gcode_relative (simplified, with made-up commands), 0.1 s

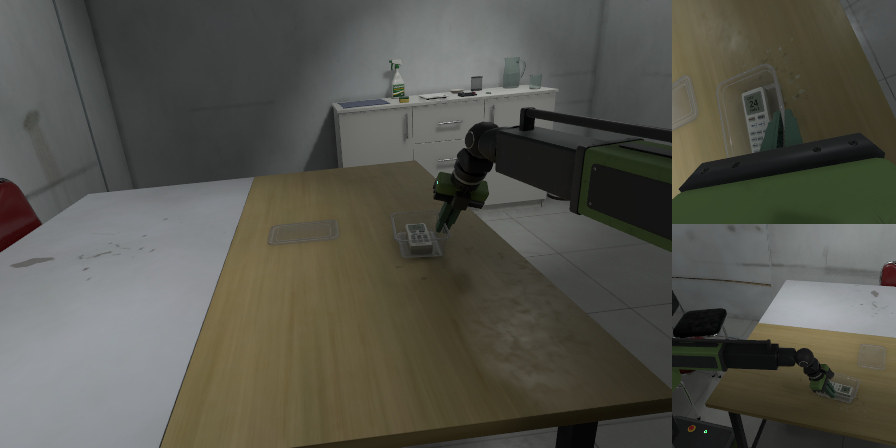R 211 -802 43, 19 -44 -88, -95 13 -27, 6. Camera 517 174 459, -5 -93 -36, -99 8 -8

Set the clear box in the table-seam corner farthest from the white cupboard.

G91 G1 X-0.3 Y-0.1 Z7.7 A0.0 B0.0 C0.0 S0.0
